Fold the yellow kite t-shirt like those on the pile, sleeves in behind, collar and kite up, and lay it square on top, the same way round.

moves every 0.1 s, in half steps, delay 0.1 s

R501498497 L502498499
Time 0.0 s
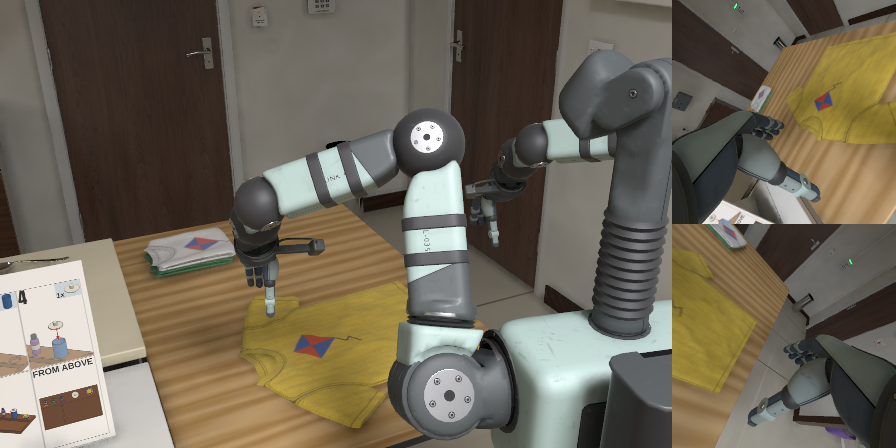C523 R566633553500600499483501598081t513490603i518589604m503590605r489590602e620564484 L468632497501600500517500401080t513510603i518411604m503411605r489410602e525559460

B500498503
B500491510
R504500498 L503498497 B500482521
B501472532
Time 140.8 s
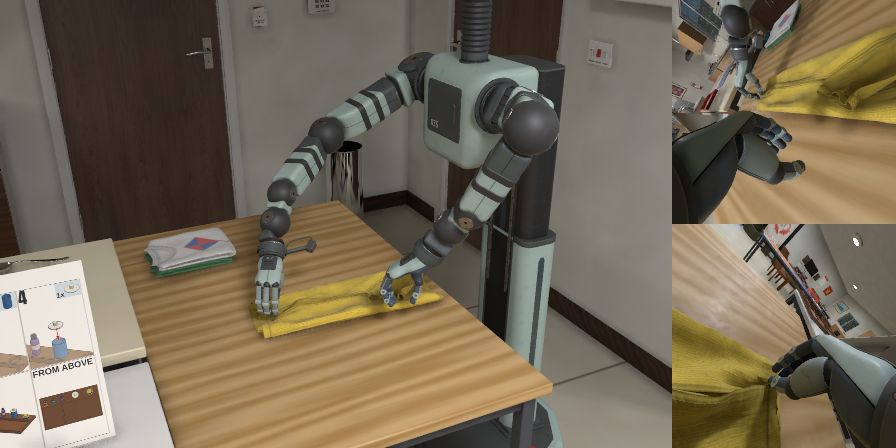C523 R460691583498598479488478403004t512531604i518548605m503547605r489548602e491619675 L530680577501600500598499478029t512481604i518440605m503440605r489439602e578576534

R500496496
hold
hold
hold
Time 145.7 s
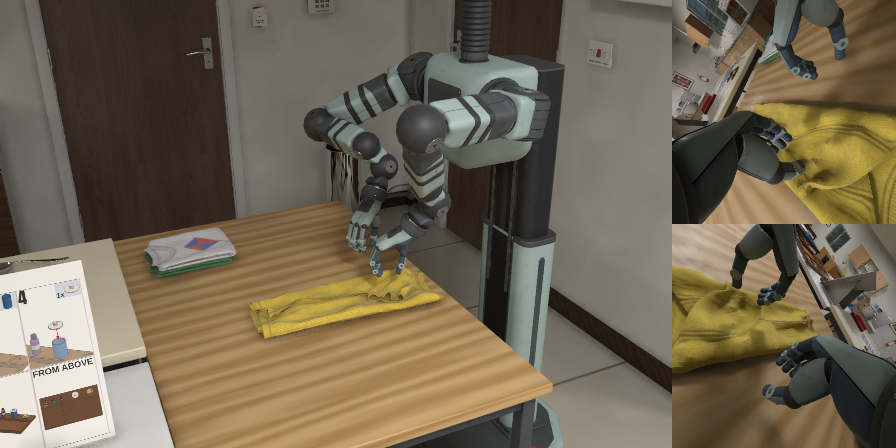C523 R514682644501600500439500421029t512518604i518560605m503560605r489561602e487622712 L526682613500600500599500487029t512481604i518440605m503440605r489439602e536583559

B465528502
B462530502
B468526503
B479517502
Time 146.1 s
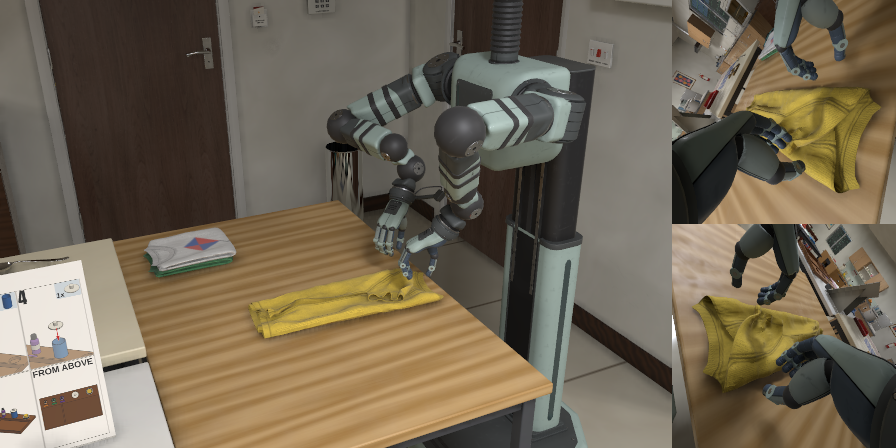C523 R533681638500600500440500420029t512518604i518560605m503560605r489561602e502623706 L546681607500600500599500488029t512481604i518440605m503440605r489439602e552583554

hold
hold
hold
hold
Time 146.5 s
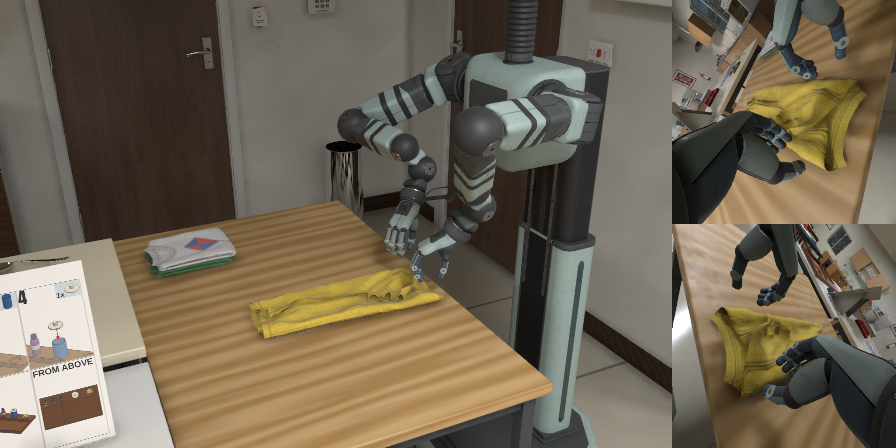C523 R537681636500600500440500420029t512518604i518560605m503560605r489561602e508622705 L549682606500600500599500488029t512481604i518440605m503440605r489439602e559583552

hold
hold
hold
hold
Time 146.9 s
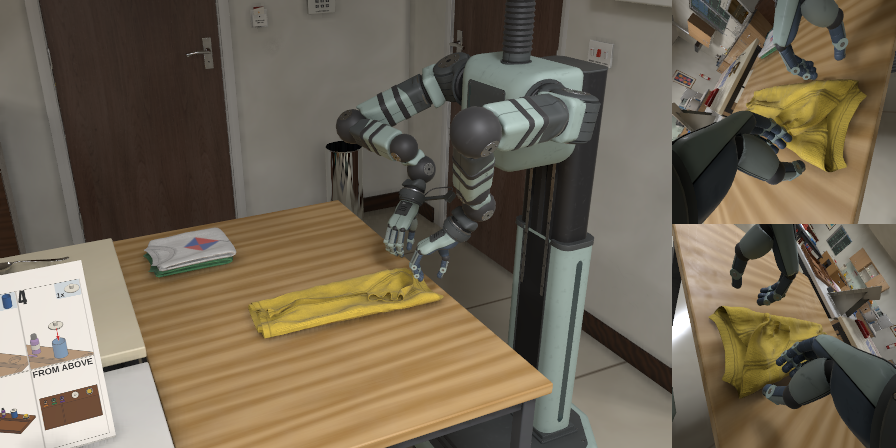C523 R536681637500600500440500420029t512518604i518560605m503560605r489561602e508622705 L549681606500600500599500488029t512481604i518440605m503440605r489439602e559583552

hold
hold
R504506500 L500506500
R506514499 L500516500
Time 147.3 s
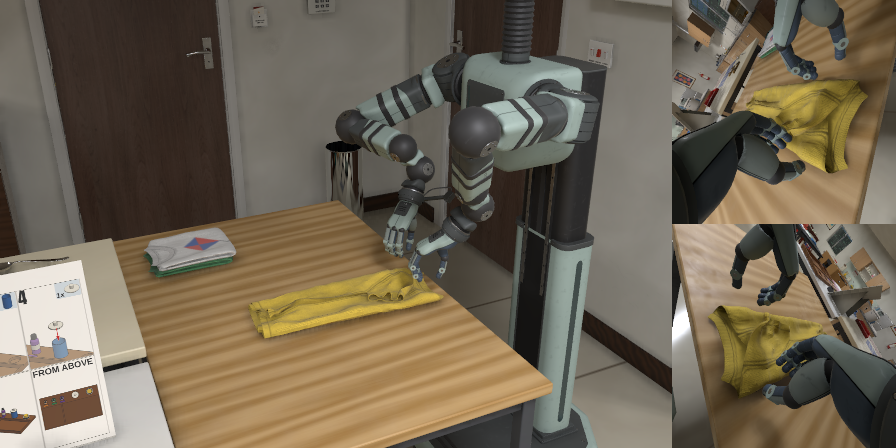C523 R536682637500600500440500420029t512518604i518560605m503560605r489561602e508622705 L549682606500600500599500488029t512481604i518440605m503440605r489439602e559583552

R506526499e510508544 L498526501
R504532498e506496543 L496532502498502501500e502534495
R503536501e497482528 L496536502e499536498
R500532500499500503500e488472503 L498536501e497534503
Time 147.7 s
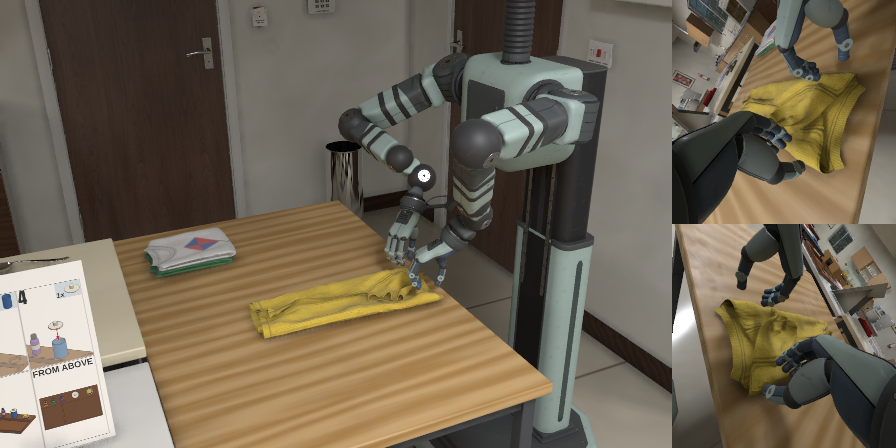C523 R537687637501600500440501420029t512518604i518560605m503560605r489561602e510624712 L548686606500600500599500488029t512481604i518440605m503440605r489439602e559588551

R499530498e485476487 L502534499e496530506
R499524498 L502528499
R499518498 L502520499
R500512500 L503514501
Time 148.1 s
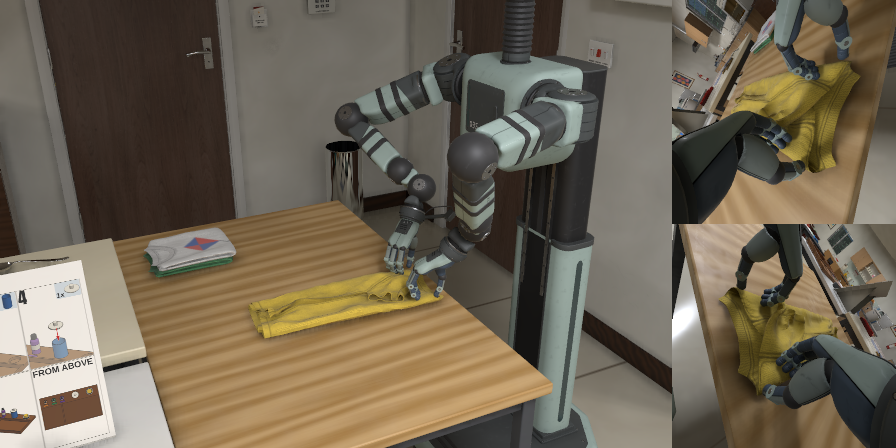C523 R536694637500600501440500420029t512518604i518560605m503560605r489561602e508619710 L547694606500600500599500487029t512481604i518440605m503440605r489439602e558594552

hold
hold
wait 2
R503502501 L502502499
R503506501 L502504499
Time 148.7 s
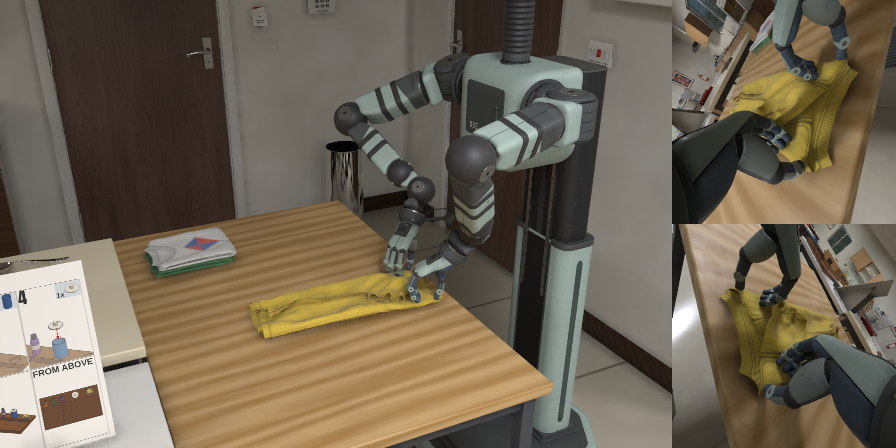C523 R536695637500600500440500420029t512518604i518560605m503560605r489561602e507619709 L547695606500600500599500487029t512481604i518440605m503440605r489439602e558596553

R503506501 L503506501
R503506501 L503506501
R500506500 L503504501
R501506502 L503504501
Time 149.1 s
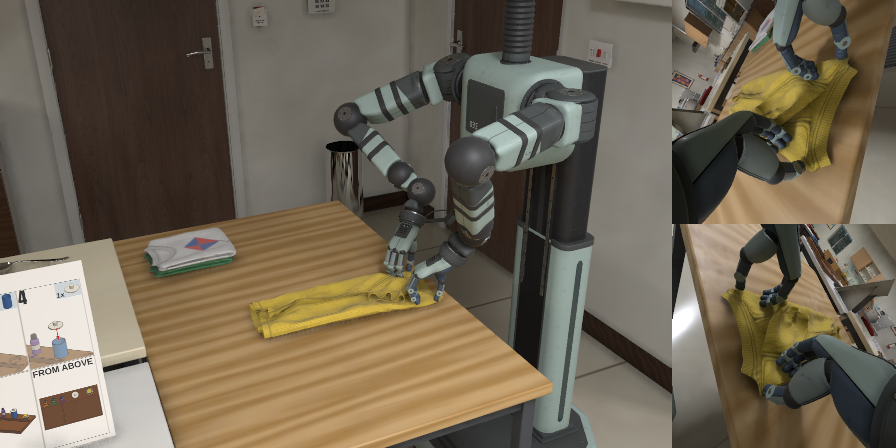C523 R536696637500600500440500420029t512518604i518560605m503560605r489561602e507619708 L547696606500600500599500487029t512482604i518440605m503440605r489439602e557597554

R501506502 L502506499i500499500m500499500
R501506502
R501506502i500501501 Lm500499501
Lt501501501i500499501m500499501
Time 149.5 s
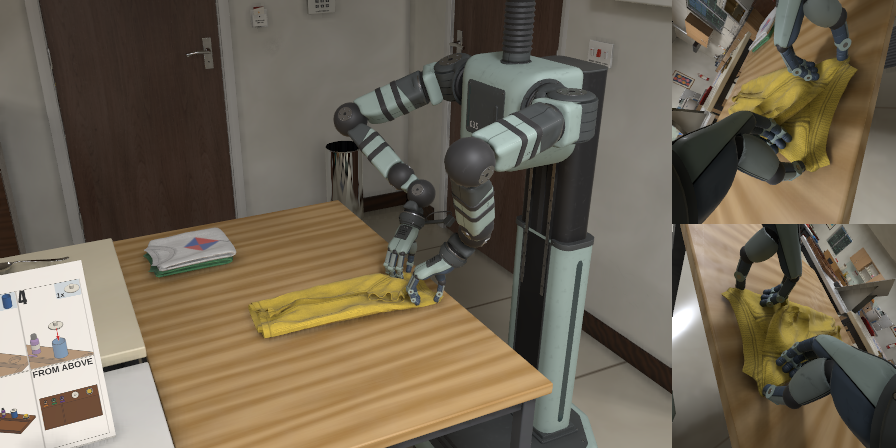C523 R536697636500600500440500420029t512518604i518560605m503560605r489561602e507618707 L547697606499600500599501488029t512482604i517440605m503440605r489439602e557597554

Rm500501501
hold
Lm500498501
Rt501499501i500502500m501501501 Lt501501500i501498500
Rt501501501i500498500m500499501r500498500 Lt501497500i500502500m500501501r500502500
R501506502t500505500i500495500m500496500r500494500 L500504500t501493500i500506500m500505501r500506500
R500506500t500506500m500495500 L498504501i500505500m500505500
R500506500t500507500i500495500m500495500r500494500 L498504501t500494500i500506500m500506500r500506500
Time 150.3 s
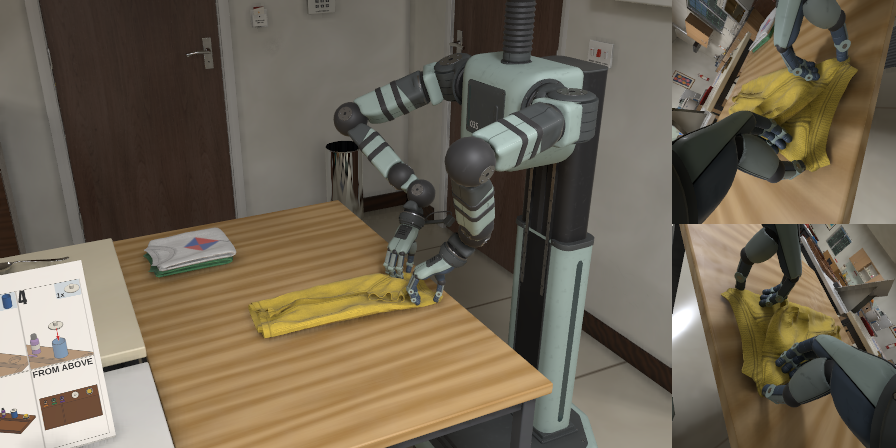C523 R536697636500600500440499420027t513519605i518558605m503559605r489559602e507618707 L547697606499600500599501488026t512480605i518442606m503441605r489441602e557597554

R500504500i500494500m500495500r500494500 L500504500t500493500i500506500m500506500r500506500
R500506500t500505500i500494500m500495500r500494500 L500504500i500506500r500506500
R500506500t500506500i500494500m500495500r500494500 L500504500t500493500i500507500m500506500r500506500
R500506500t500507499i500493499m500495500r500494500 L497504499t500492499i500507499m500506499r500506500
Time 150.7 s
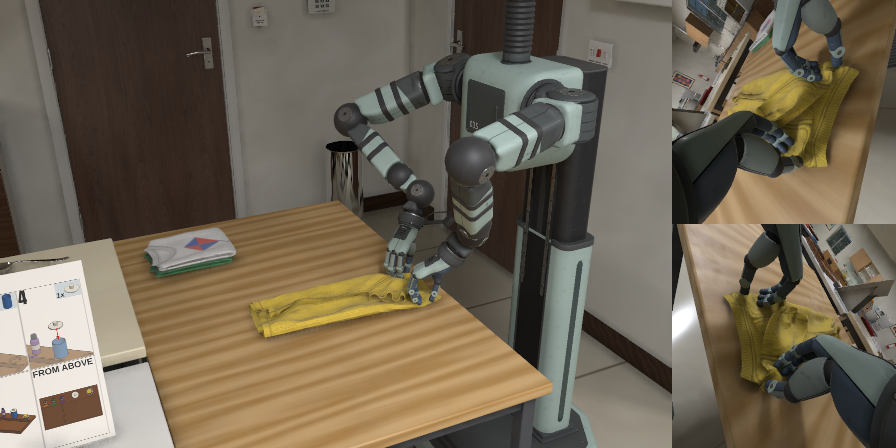C523 R536697635500600500439499420016t513524605i518553606m503553605r489552603e507619707 L546697606499600500599501488014t513474605i518448606m503448606r489448603e557597554

R500504500t500507499i500493499m500495500r500494500 Lt500492499i500508499m500506499r500506500
R500506500t500507499i500493499m500495500r500494499 L497504499t500491499i500508499m500506500r500506499
R500506500i500495500m500495500r500494499 Lm500505500r500506499
R500504500t500505500i500495500m500495500r500494500 L497504499t500492499i500502499m500505500r500506500
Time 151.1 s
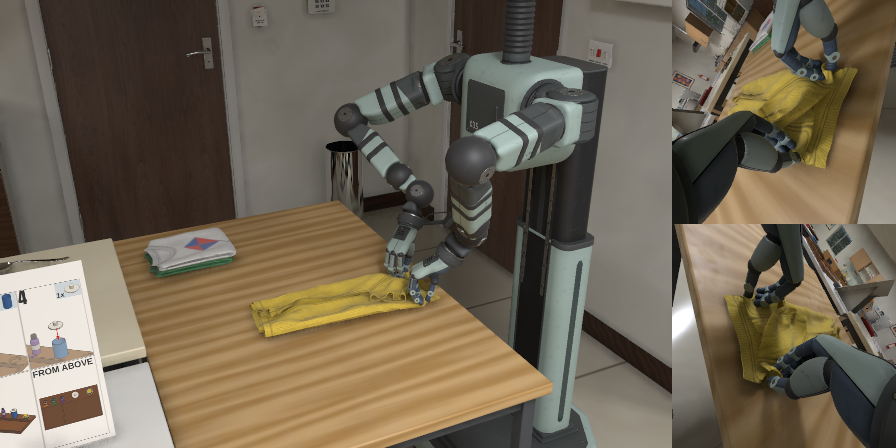C523 R535697635500600500440500420004t513530605i518546605m503548605r489545603e507619707 L546697606499600500599501488003t513469605i518453606m503454605r489455603e558597554

R500506500t500501500i500494499m500495500r500495500 Lt500497499m500506500r500505500
Ri500493498m500494499 Li500500499
Rm500494499 L500506500t500488496i499506498m500502498
R502506504t500506498i499497499m500499499 Lt502474489i499513495m501504496
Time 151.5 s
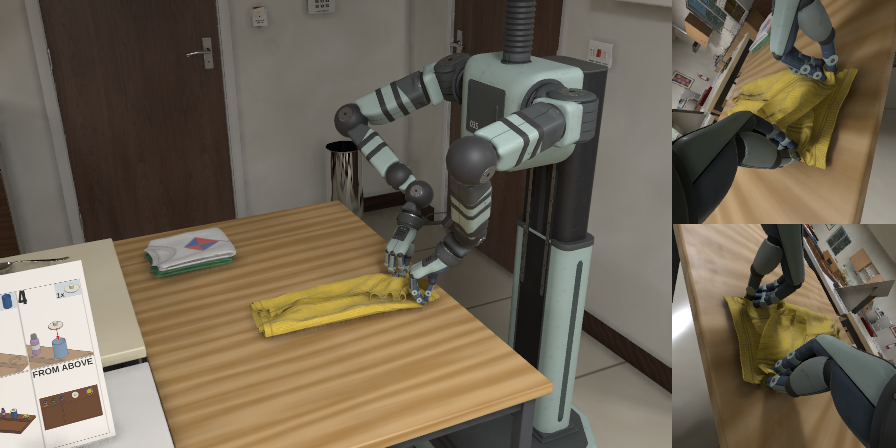C523 R535697634500600500440499420002t513529606i518543606m503544606r489540603e507619707 L545697606500600500599500487000t513468606i518455606m503458606r489461602e558597553

Rt501520493i498490496m501496497 L502504499t504463481i498520491m501507495
Rt503533485i497483492m501492495 Lt505461477i498522489m501508495
Rt505540478i497477488m501489494
Lt506466479i497523488
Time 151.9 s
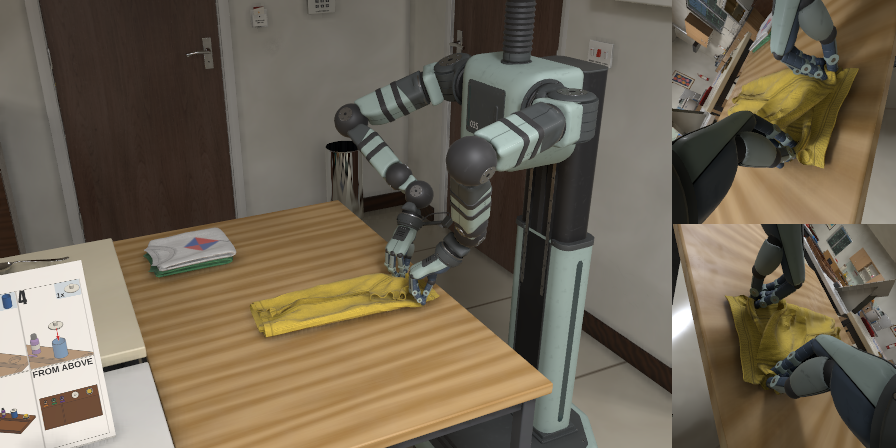C523 R535697634500600500440500420001t513529605i517542605m503543605r489539602e507619707 L545697606499600500599501488000t512463604i519455606m503462603r489462602e558597553

hold
hold
R503496501 L502496499
R503488501 L499488498501500497500
